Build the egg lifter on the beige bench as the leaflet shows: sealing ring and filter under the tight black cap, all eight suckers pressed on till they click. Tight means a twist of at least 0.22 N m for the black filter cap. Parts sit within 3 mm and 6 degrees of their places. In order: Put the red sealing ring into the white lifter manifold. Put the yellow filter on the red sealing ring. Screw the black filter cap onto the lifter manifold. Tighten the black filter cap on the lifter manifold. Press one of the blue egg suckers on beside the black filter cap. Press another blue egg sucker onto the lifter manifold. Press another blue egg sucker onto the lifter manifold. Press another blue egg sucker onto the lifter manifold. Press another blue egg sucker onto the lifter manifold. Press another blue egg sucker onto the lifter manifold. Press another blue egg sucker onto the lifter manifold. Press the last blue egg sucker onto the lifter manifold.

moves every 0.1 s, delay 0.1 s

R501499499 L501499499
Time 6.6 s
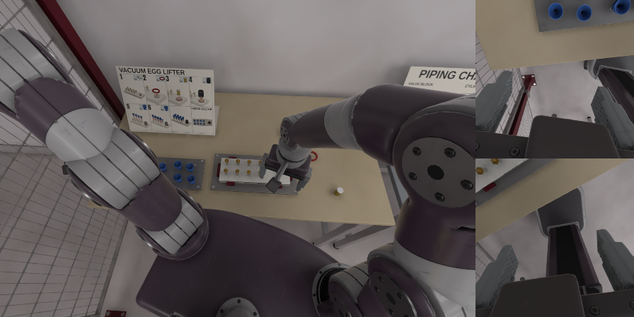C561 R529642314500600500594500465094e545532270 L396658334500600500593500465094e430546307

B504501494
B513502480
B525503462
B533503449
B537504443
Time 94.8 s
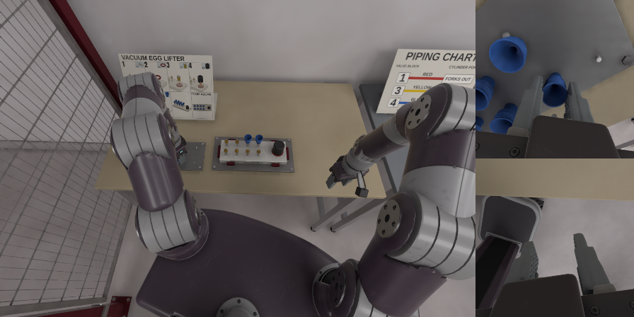C561 R586680328500600500598500520044e575559300 L435712371500600500568500427027e444591345

hold
hold
L501493499
L501482499
L510471502
L524465506
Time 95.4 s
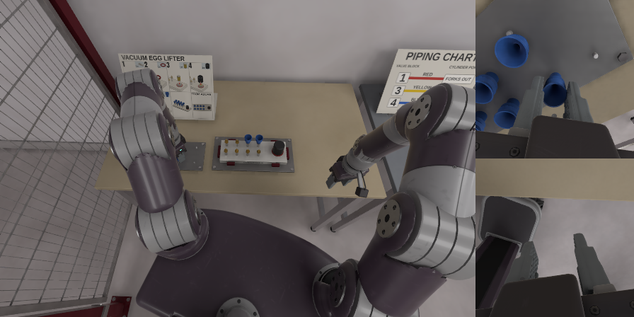C561 R586680327500600500598500520044e576559300 L436705371500600500568500427027e445585343

L538468510
L547480512
L552488513
L553490514
L553490515
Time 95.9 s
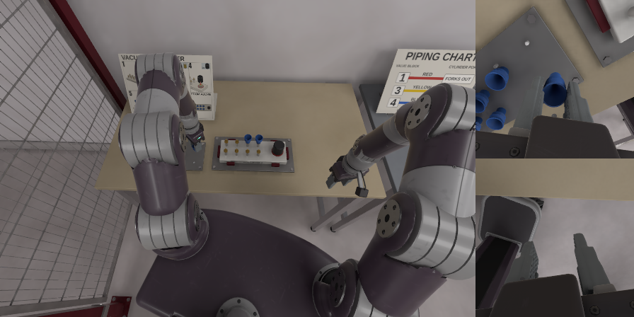C561 R586680327500600500598500520044e575559300 L460695378499600500568500427027e462577344

L554490514
L553491513
L553491514
L549492513
L541493511
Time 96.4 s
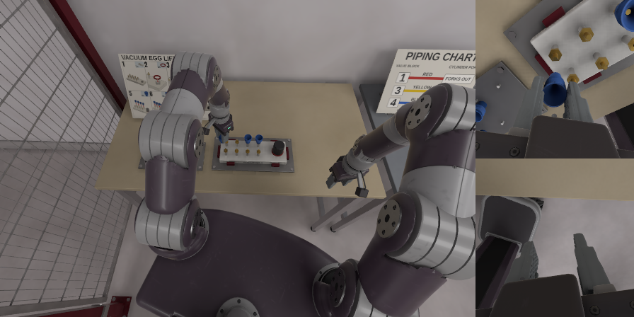C561 R586680327500600500598500520044e575559300 L487690386499600500568500427027e479578345

L531494508
L523496506
L513497503
L505498500
hold
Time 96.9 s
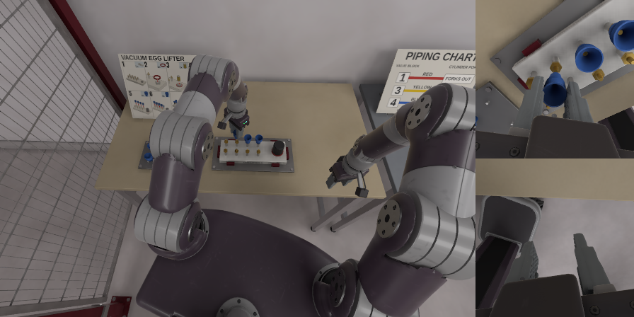C561 R586680327500600500598500520044e575559299 L497689389500600500568500427027e485579345

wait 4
L499500499
hold
hold
hold
L500503499
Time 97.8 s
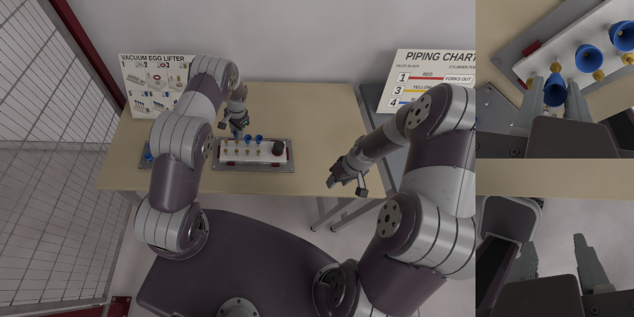C561 R586680327500600500598500520044e575559299 L497689389500600500568500427027e485580345

L500507498
L499510498
L499509499
L500508499
L500506499
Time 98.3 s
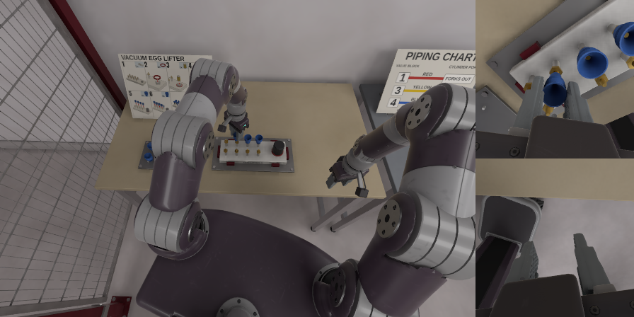C561 R586680327500600500598500520044e575559299 L497694389500600499568500427027e485583346

L500504499
L499502499
L499503499
L500504499500500500496
L500506499500500500507
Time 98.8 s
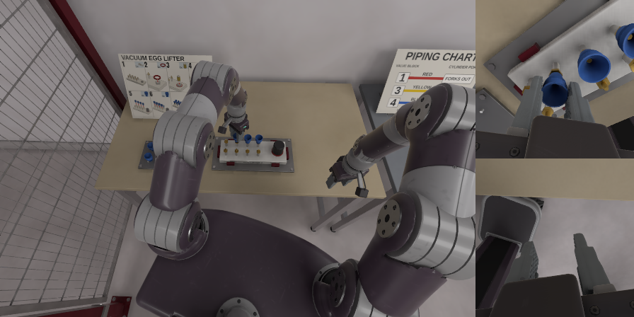C561 R586680327500600500598500520044e575559300 L497696389500600500568500427030e485585347

L500507499
L499509499
L499511498
L499511498
L499509498
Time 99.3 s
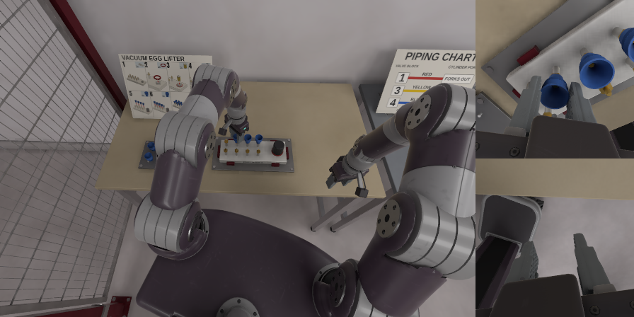C561 R586680328500600500598500520044e575559301 L498698390500600500568500427032e486588348

hold
hold
L498501499
L498497499
hold
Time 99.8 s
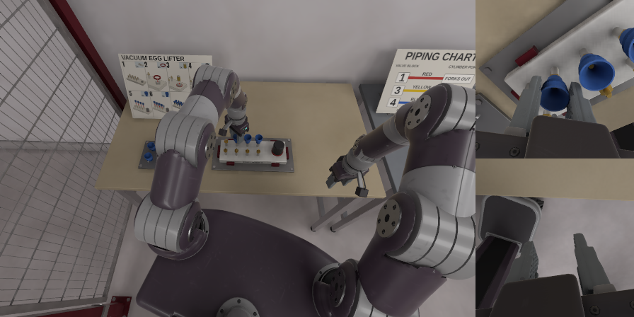C561 R586681328500600500598500520044e575559300 L497699389500600500568500427032e485587347

hold
hold
L499498498
hold
hold
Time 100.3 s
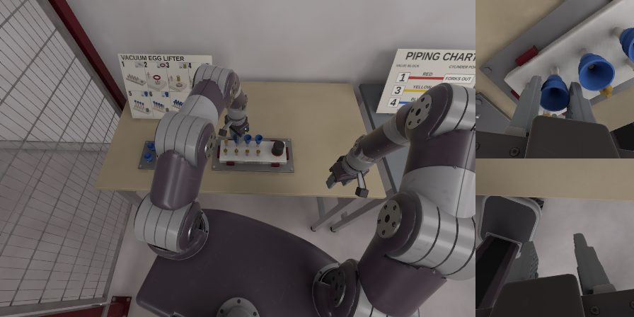C561 R586680327500600500598500520044e575559299 L497699389500600500568500427032e485587347

hold
L499499498500500500510
L499499498500500500508
hold
L499499499
L499494500
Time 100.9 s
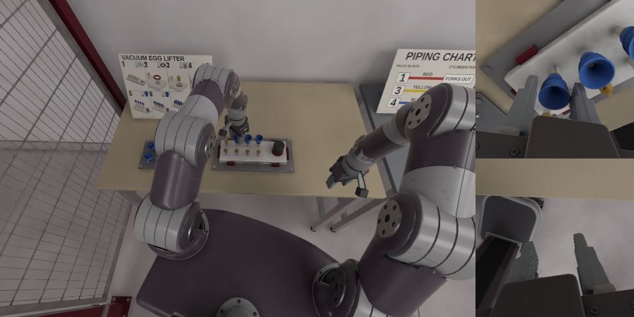C561 R586680327500600500598500520044e575559300 L497699389500600500568500427040e486587347

L500483500
L497471500
L489462499
L476465498
L462484497
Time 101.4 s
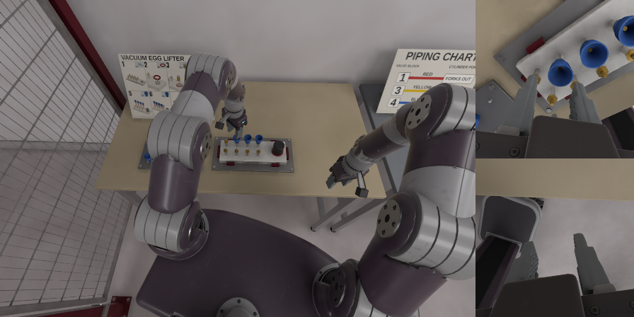C561 R586680327500600500598500520044e575559300 L492685389500600500568500427040e481575344

L451503497
L448513498
L447515498
L448516497
L449515497
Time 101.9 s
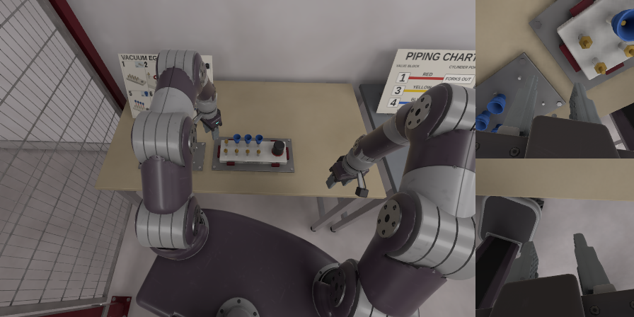C561 R586680327500600500598500520044e575559299 L466690388500600500568499427040e466577346

L448515496
L447515497
L448515497
L452514498501499501500
L461511498
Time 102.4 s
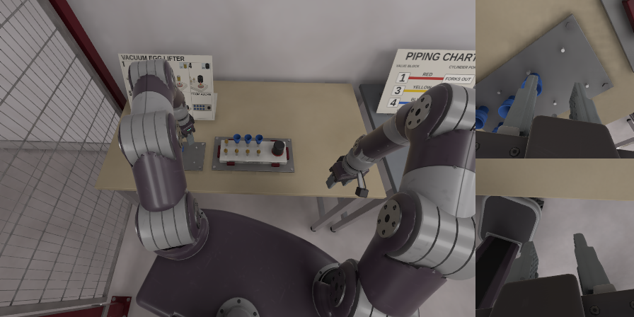C561 R586680327500600500598500520044e576559300 L439698387500600500569499427040e449585347

L475507498
L488503498
hold
hold
hold
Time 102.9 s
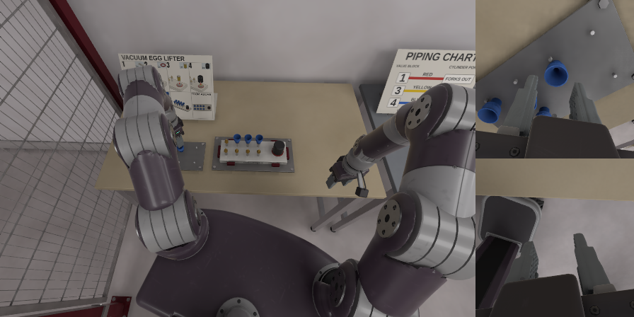C561 R586680327500600500598500520044e575559300 L432701387500600500569500427040e445587347

hold
L500509499
L500518499
L500520498
L500515499
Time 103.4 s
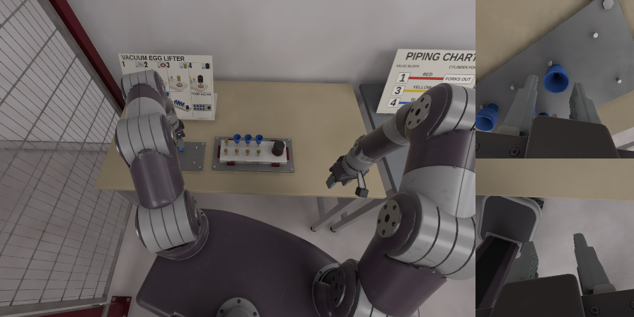C561 R586680327500600500598500520044e575559300 L432707387500600500569500427040e444593348

L501513498
L501511499
L500506499
L500501499
hold
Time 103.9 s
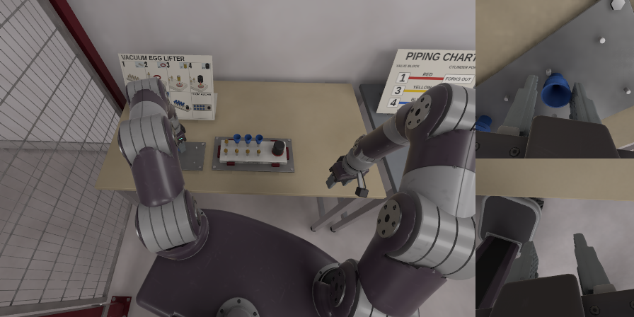C561 R586680327500600500598500520044e575559299 L432712387500600500569500427040e444597348

hold
hold
hold
L501498499
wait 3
L501499499500500500488
hold
hold
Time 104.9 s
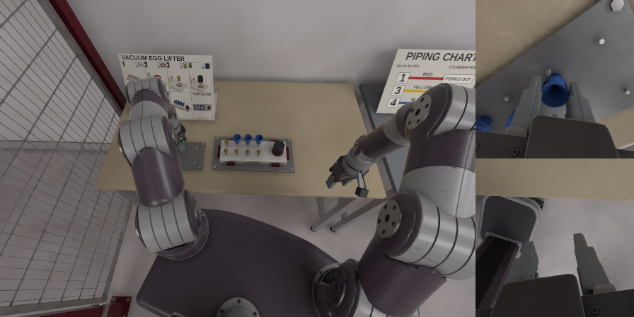C561 R586680327500600500598500520044e575559300 L432712387499600500569500428029e444597348

L500499498500500500497
hold
hold
L501493499
L502482499
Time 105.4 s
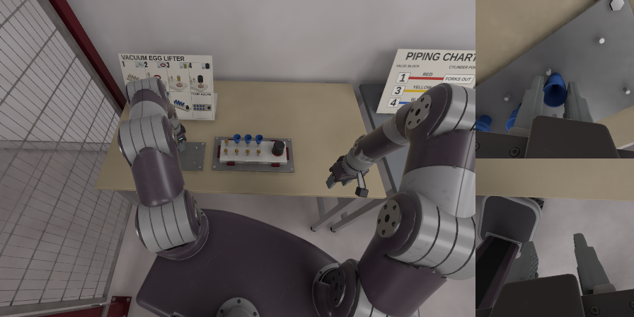C561 R586680327500600500598500520044e575559299 L432711386499600500569500428027e444596348

L510472500
L523465500
L537467501
L548477501
L554485502
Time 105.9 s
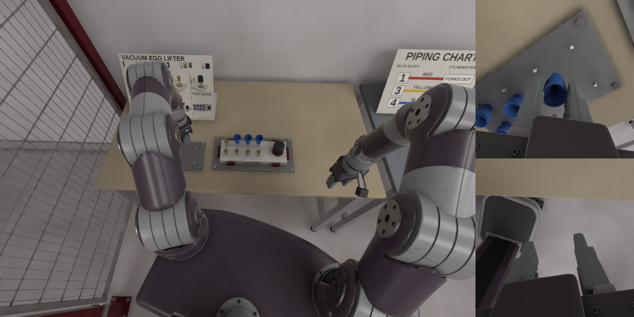C561 R586680327500600500598500520044e575559300 L446696388499600501569501428027e454583347

L555488502
L555489502
L555488502500501499500
L550489501
L543491501
